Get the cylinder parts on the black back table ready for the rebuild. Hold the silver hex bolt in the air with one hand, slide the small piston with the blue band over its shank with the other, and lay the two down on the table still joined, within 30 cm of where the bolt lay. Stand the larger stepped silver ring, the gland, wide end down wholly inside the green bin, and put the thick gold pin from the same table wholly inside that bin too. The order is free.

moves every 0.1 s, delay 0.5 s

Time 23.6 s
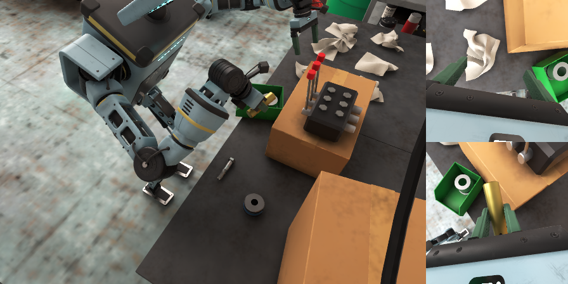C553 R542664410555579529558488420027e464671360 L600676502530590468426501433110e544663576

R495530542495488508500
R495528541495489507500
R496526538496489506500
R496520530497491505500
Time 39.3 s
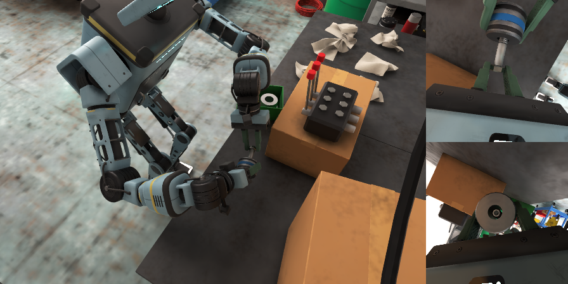C553 R532690370562545565426561529063e431698358 L535690384514589457409529531027e541664480

hold
L499499499500500500529
hold
L499500500
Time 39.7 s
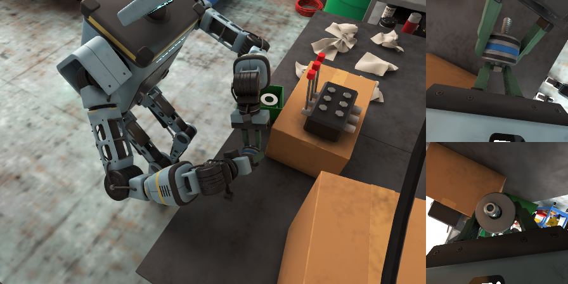C553 R534690379562545565426560529063e433700360 L535690384514589458409529531027e541664480

hold
hold
L499499500
L500498501
L501494510
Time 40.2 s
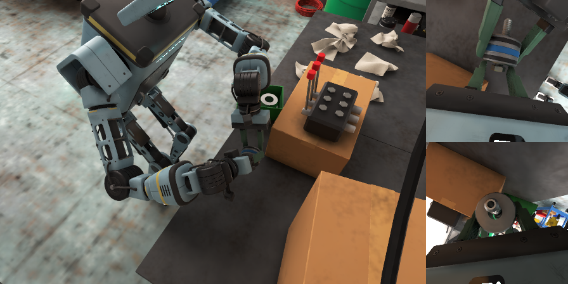C553 R535690379561545565426560529063e433700360 L536690384514590458409529531047e541664480

L503488519
L504475522
R499497499500500500500 L503462520
R495497493501502503500 L501455515
